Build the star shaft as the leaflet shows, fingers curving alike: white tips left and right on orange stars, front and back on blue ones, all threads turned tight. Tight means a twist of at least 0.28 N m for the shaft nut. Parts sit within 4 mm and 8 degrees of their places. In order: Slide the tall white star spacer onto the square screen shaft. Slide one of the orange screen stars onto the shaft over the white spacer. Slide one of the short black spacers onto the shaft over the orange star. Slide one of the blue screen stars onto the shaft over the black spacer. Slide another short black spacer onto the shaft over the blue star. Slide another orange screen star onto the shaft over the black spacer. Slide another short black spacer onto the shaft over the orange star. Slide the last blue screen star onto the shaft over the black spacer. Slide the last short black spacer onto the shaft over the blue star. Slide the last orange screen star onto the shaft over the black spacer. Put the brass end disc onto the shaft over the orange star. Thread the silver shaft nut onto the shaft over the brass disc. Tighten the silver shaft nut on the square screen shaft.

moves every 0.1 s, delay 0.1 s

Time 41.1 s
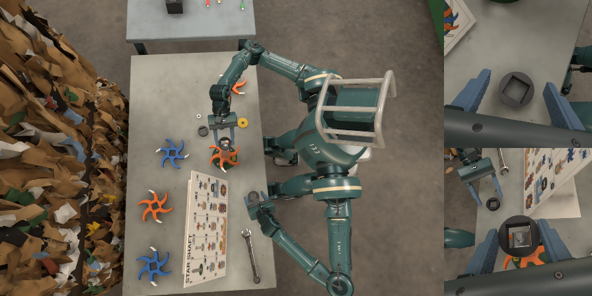C575 R509775329509569428401500487052e540763429 L541824282481574564596500528072e605763198

R501513499
R500514500
R500514500
R500519500501500500500
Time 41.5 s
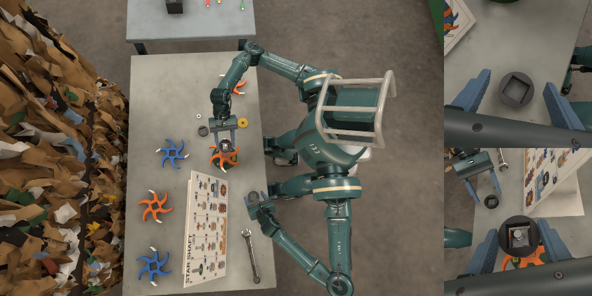C575 R509781328509569428401499487052e540766429 L541824282481574564596500528072e605763198

R500526500e503508504
R500534500
R500540500
R500544500
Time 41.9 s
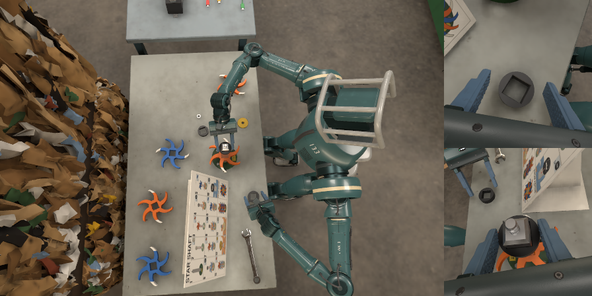C575 R509794328509569428401500487052e542772431 L541824282481574564596500528072e605763198

R500543500
R499537500
R500530500
R500520500
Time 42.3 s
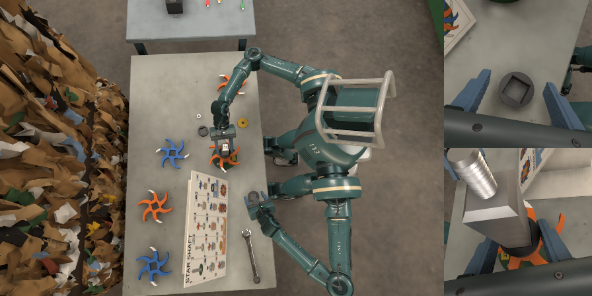C575 R509810328510569428401500486052e544779431 L541824282481574564596500528072e605763198

R500513500500500500514
R500506500
hold
hold
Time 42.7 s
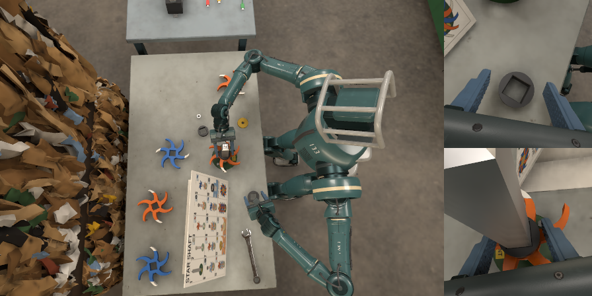C575 R509816328510569428401500486066e545782431 L541824282481574564596500528072e605763198

hold
hold
R498492509
R495483519500501500500
R487476527500503501500
